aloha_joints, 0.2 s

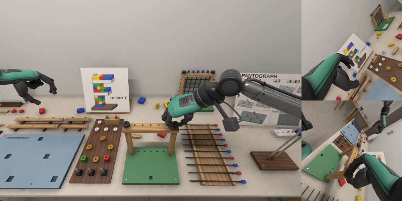R joints 68 59 -65 122 89 -61 -34, 418 -90 997, 22 -1 -98, 4 100 0, 17, tips 15 30 124, 24 60 125, 7 63 124, -10 43 56, -22 42 51. L joints 13 77 6 103 91 -62 -15, 500 399 1061, 14 -6 -99, -89 43 -15, 46, tips 15 -16 125, 24 -77 125, 6 -78 126, -10 -40 66, -22 -40 59. Torso joints 289. Base. Head 0 35. Camera 122 0 1354, 77 0 -64, 0 -100 0
[0.221, 1.335, 0.102, 1.800, 1.584, -1.083, -0.269, 0.48, 0.015, -0.016, 0.125, 0.024, -0.077, 0.125, 0.006, -0.078, 0.126, -0.010, -0.040, 0.066, -0.022, -0.040, 0.059, 1.193, 1.022, -1.129, 2.121, 1.549, -1.073, -0.600, 0.17, 0.015, 0.030, 0.124, 0.024, 0.060, 0.125, 0.007, 0.063, 0.124, -0.010, 0.043, 0.056, -0.022, 0.042, 0.051, 0.289, 0.000, 0.000, 0.000, 0.000, 0.618]

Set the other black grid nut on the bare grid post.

[0.231, 1.339, 0.084, 1.837, 1.578, -1.086, -0.240, 0.44, 0.015, -0.019, 0.125, 0.023, -0.074, 0.125, 0.006, -0.075, 0.126, -0.010, -0.040, 0.065, -0.021, -0.040, 0.058, 1.193, 1.022, -1.129, 2.119, 1.552, -1.073, -0.603, 0.02, 0.017, 0.043, 0.120, 0.023, 0.054, 0.123, 0.006, 0.056, 0.121, -0.011, 0.043, 0.056, -0.021, 0.041, 0.051, 0.289, 0.000, 0.000, 0.000, -0.001, 0.618]
